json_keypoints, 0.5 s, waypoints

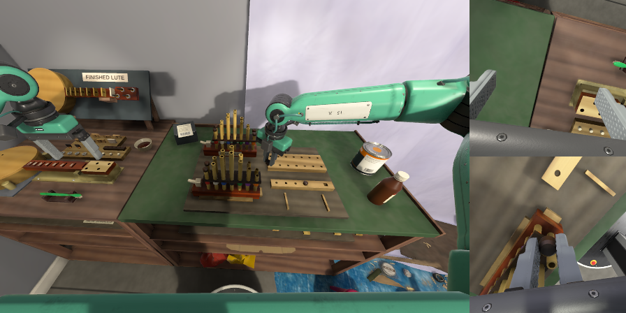R 555 -132 1097, 0 0 -100, -74 -68 0, 19. L 481 467 1201, 0 0 -100, 0 100 0, 110. Base. Camera 137 1 1526, 72 0 -70, -1 -100 0
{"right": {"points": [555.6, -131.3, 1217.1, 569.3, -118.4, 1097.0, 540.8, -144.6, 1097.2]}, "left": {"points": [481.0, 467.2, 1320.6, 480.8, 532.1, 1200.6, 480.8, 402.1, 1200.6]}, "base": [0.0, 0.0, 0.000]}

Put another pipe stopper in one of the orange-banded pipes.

{"right": {"points": [553.1, -90.4, 1203.3, 559.8, -83.7, 1083.3, 545.0, -97.1, 1083.4]}, "left": {"points": [481.1, 467.5, 1320.4, 480.9, 532.5, 1200.4, 481.0, 402.5, 1200.4]}}
